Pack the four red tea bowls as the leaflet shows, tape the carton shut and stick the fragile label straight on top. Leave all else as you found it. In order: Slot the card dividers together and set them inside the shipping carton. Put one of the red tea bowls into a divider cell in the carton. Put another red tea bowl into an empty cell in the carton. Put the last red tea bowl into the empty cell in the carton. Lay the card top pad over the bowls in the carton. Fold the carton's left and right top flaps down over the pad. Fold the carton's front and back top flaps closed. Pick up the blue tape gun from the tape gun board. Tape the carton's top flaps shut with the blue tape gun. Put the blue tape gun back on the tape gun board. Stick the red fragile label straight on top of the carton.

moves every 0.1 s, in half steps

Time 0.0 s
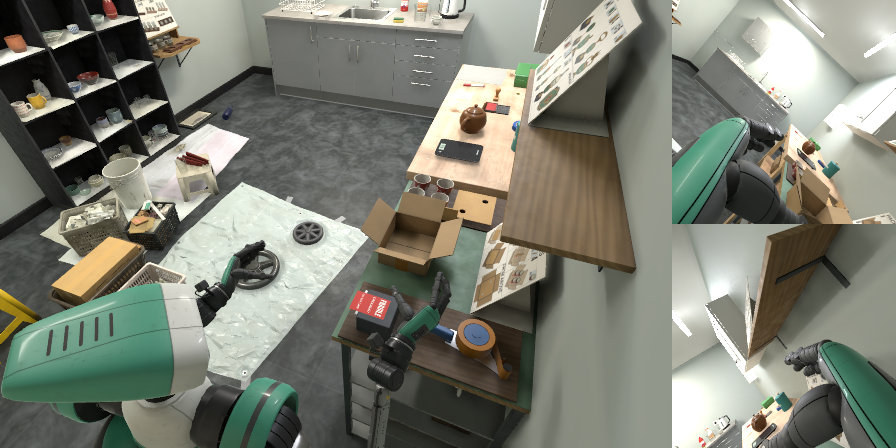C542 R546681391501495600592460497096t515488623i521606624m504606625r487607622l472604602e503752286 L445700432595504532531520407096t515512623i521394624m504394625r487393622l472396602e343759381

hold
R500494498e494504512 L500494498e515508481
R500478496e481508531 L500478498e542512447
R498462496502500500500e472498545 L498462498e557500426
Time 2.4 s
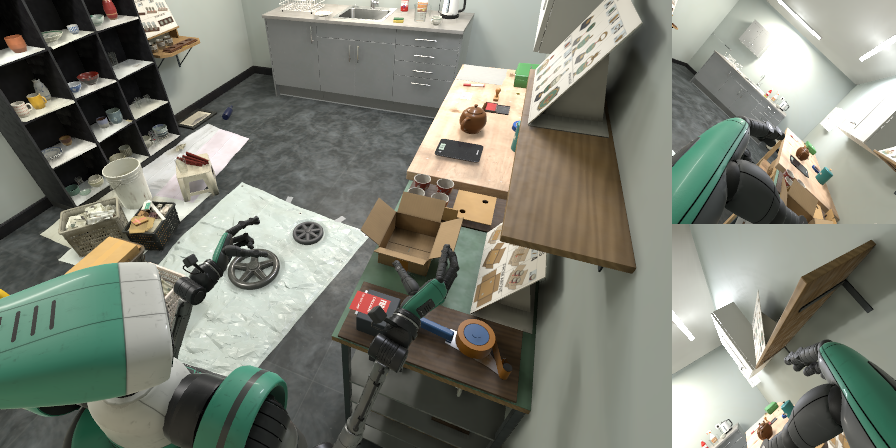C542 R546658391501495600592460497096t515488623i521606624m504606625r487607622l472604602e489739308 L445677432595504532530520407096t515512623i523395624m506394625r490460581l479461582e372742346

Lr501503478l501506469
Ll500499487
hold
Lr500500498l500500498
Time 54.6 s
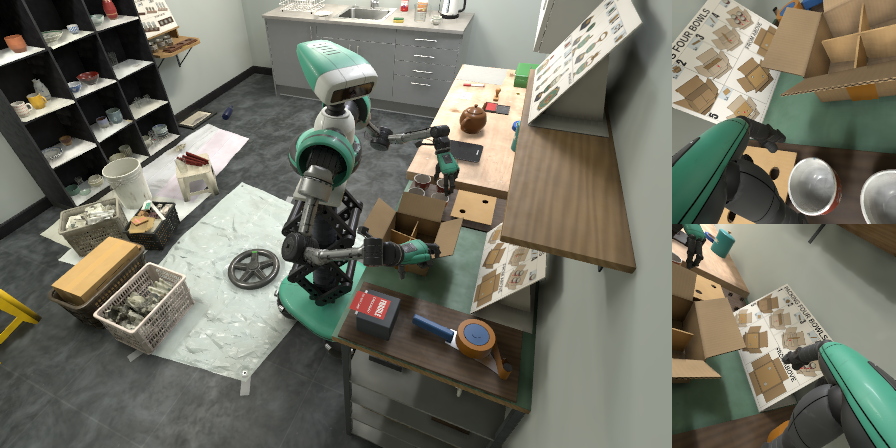C542 R556710432532594514584465541096t515488623i524605625m506606625r490540566l479539560e454716459 L606739567500600500473500596090t515510624i521397625m505412623r490460566l479461560e537725647

Lt500503499m501544458
Li498499499m500523463
Lt500501500i498499499
Lm501501492
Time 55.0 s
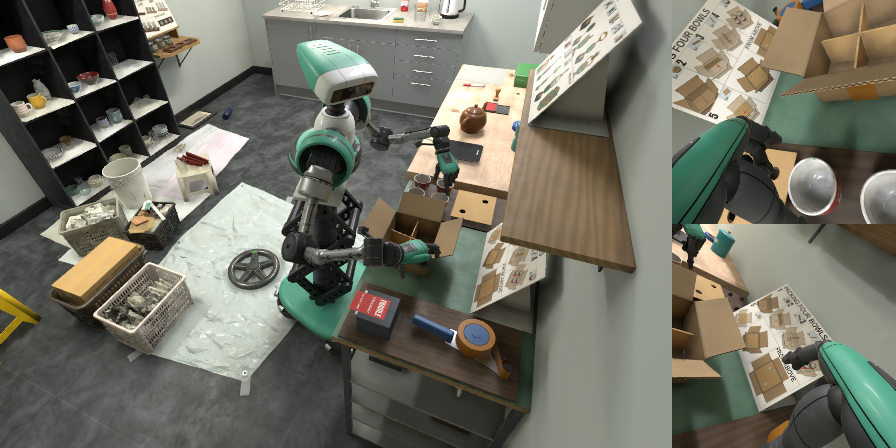C542 R556710432532594514584465541096t515488623i524605625m506606625r490540566l479539560e454716459 L606739567500600500473500596071t515512623i516398625m506456578r490460566l479461560e537725647

Lm500501496
hold
L467462475
L467490471493510484500
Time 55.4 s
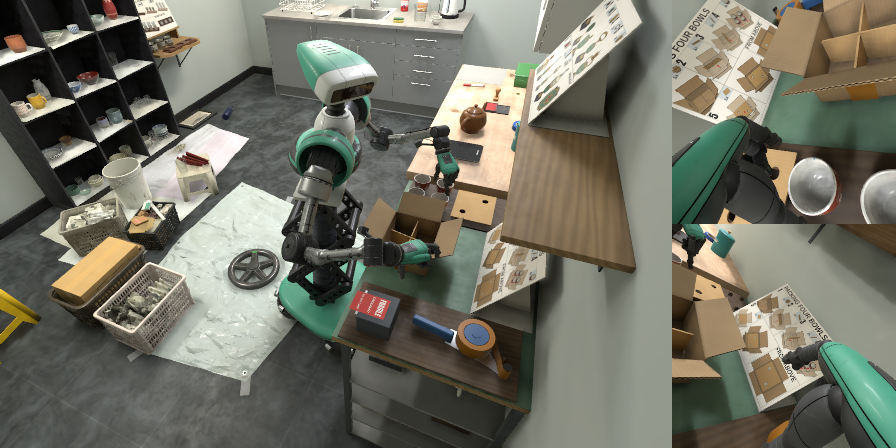C542 R556710432532594514584465541096t515488623i524605625m506606625r490540566l479539560e454716459 L606740566500600500473500596070t515512623i516399625m506457574r490460566l479461560e536725647

L467508469t500499500i499499500
L469502471t500495502i499504501m500500499r500500499l500500499
L473492473t500494501i500501500m500500501r500499500l500499500
L475486473t500493502i500502501m500500501r500499500l501500500
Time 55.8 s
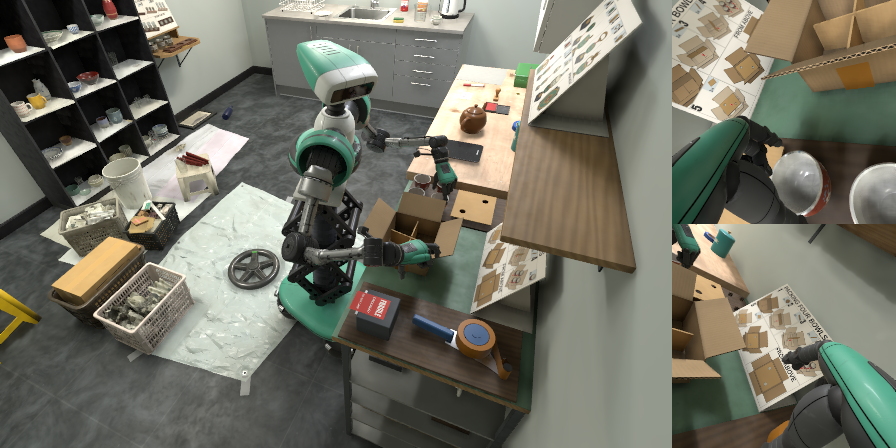C542 R556710432532594514584465541096t515488623i524605625m506606625r490540566l479539560e454716459 L605751566500600500472500596064t515508624i515401626m506457574r490460566l479461559e533728648

L473476473t500490502i500506502m500500499r500500499l500500499
L473460473t500499500i500500499m500499500r500501500l500501500
Lt500502499
Lm500500501r500500501l500500501
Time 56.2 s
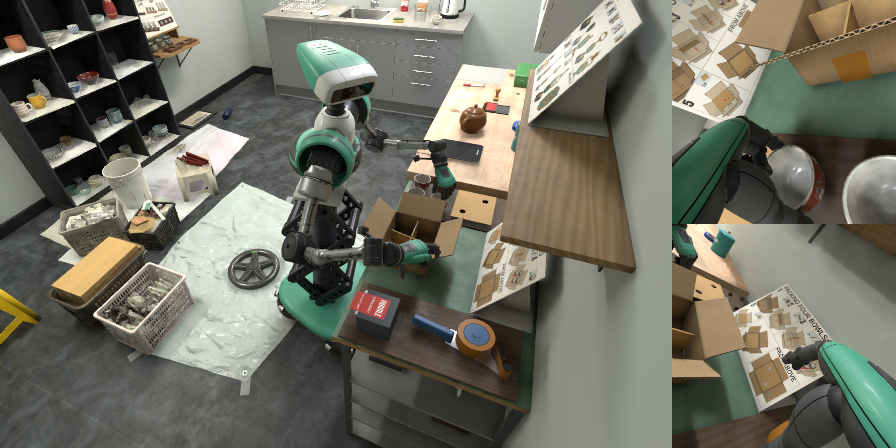C542 R556710432532594514584465541096t515488623i524605625m506606625r490540566l479539560e454716459 L605756566500600500472500596058t515503625i515405627m506456574r490460566l479461559e531728648

Lt500498500i500498499
Lt500491500i500503499
Lt500489500i500504499
Lt500490500i500492498
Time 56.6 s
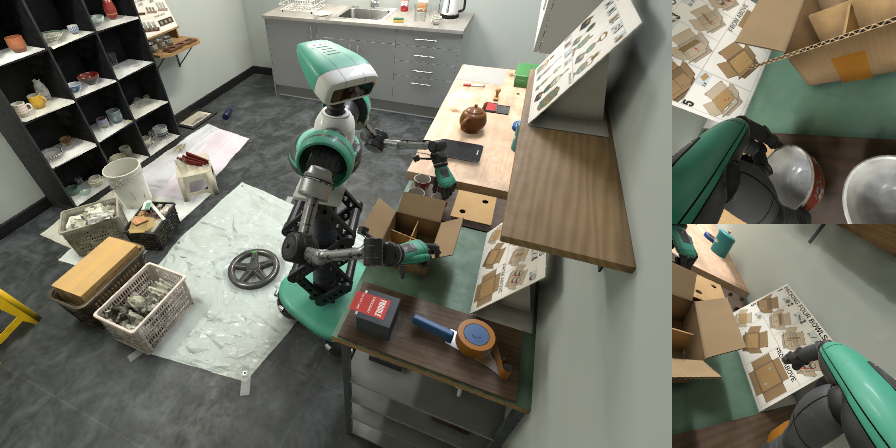C542 R556710432532594514584465541096t515488623i524605625m506606625r490540566l479539560e454716459 L605756566500600500472500596048t515495625i515409626m506456575r490460566l478461560e531728648

Lt500498500i500499500m500500499
Lt500494500i500508500m500500497r500500498l501499498
Lt500489500i500516501r500500497l501500497
Lt500488500i500512501m500500497r500500497l501500497
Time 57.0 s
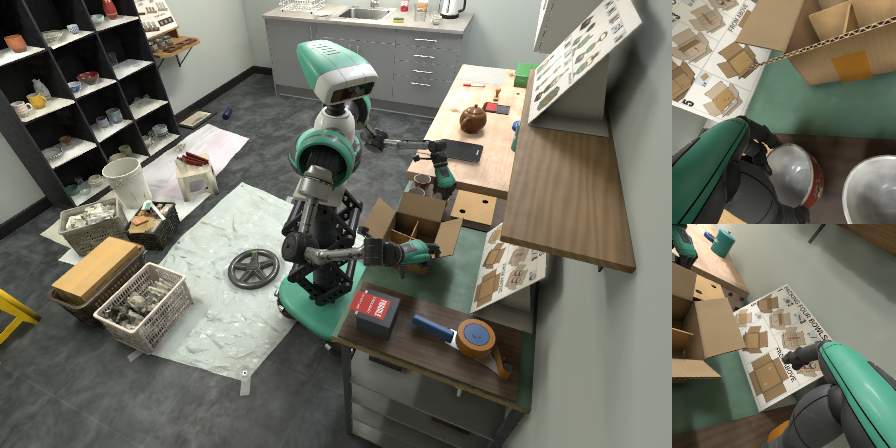C542 R556710432532594514584465541096t515488623i524605625m506606625r490540566l479539560e454716459 L605756566500600500472500596044t515492625i515410626m506456572r490460564l479461558e531728648

Lt501486499i501512500m500500497r500500497l501500497
Lm500500497r500500497
Lm500500497r500500497l500500498
Lm500500497r500500497l500500498
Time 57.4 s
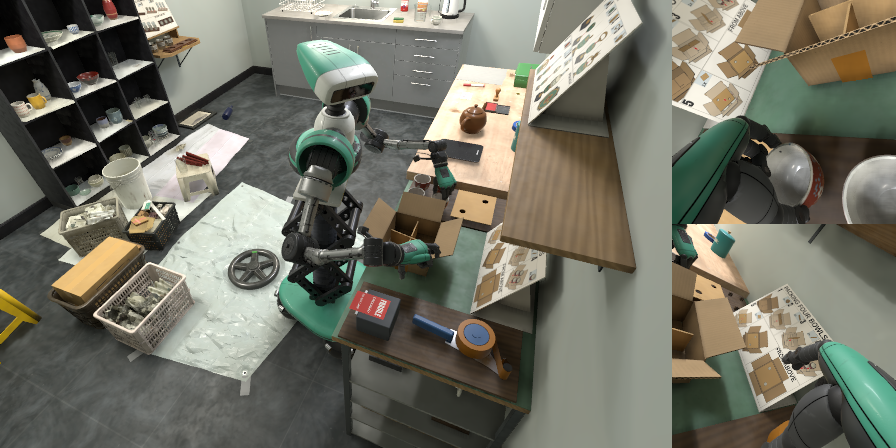C542 R556710432532594514584465541096t515488623i524605625m506606625r490540566l479539560e454716459 L605756566500600500472500596043t516491625i515410626m506456568r490460560l479461555e531728648

hold
L475440471m500500497r500499497l500499498
L473418473
L471392475m500499497l500499498
